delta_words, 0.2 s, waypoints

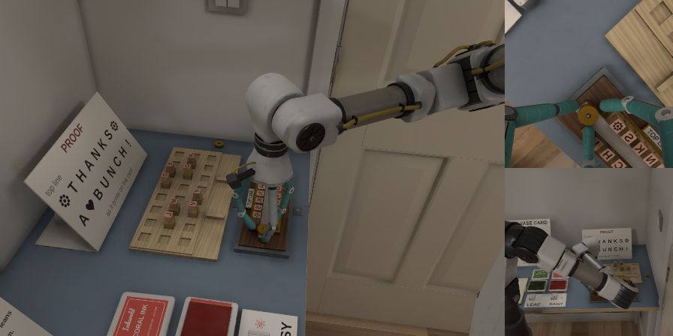R 53 636 576, 0 100 0, -17 0 98, 31, tips 0 -22 200, 19 11 200, -19 11 200. Base. Camera 691, 3 64 77, 100 -5 0

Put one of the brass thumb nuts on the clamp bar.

R right 0 close 1t500500500i501500500m499501500 B500500500
